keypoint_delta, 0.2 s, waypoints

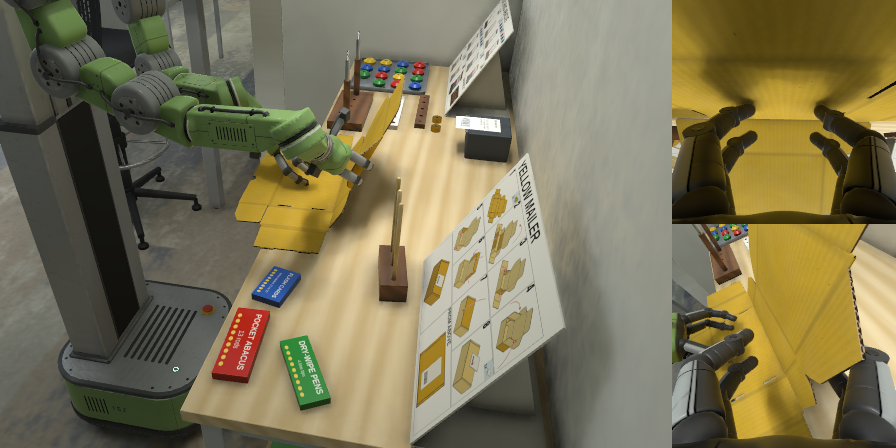R 28 603 1073, 34 62 70, 82 17 -55, 69, tips 19 -41 147, 18 44 146, -18 38 146, -18 -41 147. L -46 703 1228, 74 66 -15, 19 0 98, 65, tips 19 41 147, 18 -40 146, -18 -40 147, -18 40 147. Base. Camera 1583, 1 58 82, 100 -2 0

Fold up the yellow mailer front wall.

R474490500492522479481495519t500500500i500493500m500502500r500500500 L498509501502501506499501494t501500500i500493500m500500500r500500500 B500500500
